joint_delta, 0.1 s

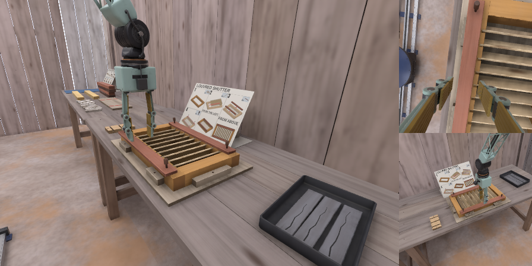R joints -10 44 103 0 33 -80, 795 135 121, 0 0 -100, 100 0 0, 64. Torso joints 195. Camera 526 -575 388, 58 74 -34, 79 -61 3

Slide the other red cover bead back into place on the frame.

R500505500500497500500
